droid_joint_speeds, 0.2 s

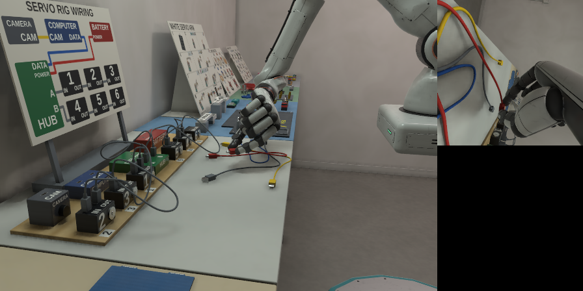R joints 5 41 115 -74 -85 -17, 581 207 67, 61 61 -50, -67 74 8, 0, tips 28 55 174, 31 86 178, 8 53 98, -14 52 85, -30 52 79. Torso joints 584. Base. Camera 407 1161 344, 22 -94 -28, -97 -23 1

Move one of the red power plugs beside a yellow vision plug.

[-0.18, 0.09, -0.27, -0.44, -0.19, 0.21, 1.00, 0.000, 0.000, 0.000, 0.000, 0.000, 0.000, 0.000, 0.000, 0.000, 0.000, 0.000, 0.000, 0.000, 0.000, 0.000, 0.000, 0.000, 0.000, 0.00]
